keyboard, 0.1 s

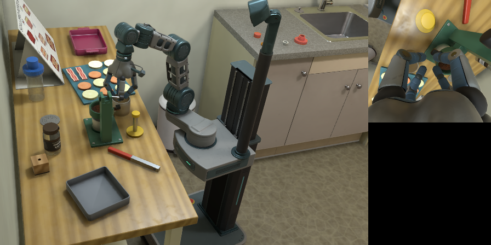R -159 955 1420, -7 99 -9, -98 -8 -18, 30, tips 0 -24 158, 25 0 157, 0 24 158, -24 0 157. Base. Camera 2173, 7 60 80, 99 -11 0

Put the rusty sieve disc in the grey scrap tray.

> a1 f4 s5 i1 q3 l1
